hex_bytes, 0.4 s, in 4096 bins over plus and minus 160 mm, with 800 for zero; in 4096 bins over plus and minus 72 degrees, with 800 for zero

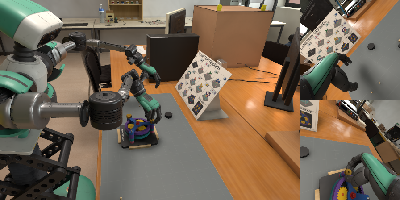R 19 551 801, 1 100 1, 86 0 -51, 16, tips 14 31 124, 23 62 125, 6 62 124, -10 43 56, -22 42 51. L 5 516 1099, 0 100 0, -99 0 11, 67, tips 15 -6 124, 24 -88 125, 6 -87 125, -10 -40 66, -21 -39 60. Base. Camera 1377, 1 49 87, 100 -2 0

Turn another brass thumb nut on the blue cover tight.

8057F37FA8007FCBE9FDF80B8148007FD80D8088008008008008008008008008008008008008008008004F0800800800800800800800800800800800800800800800800800800
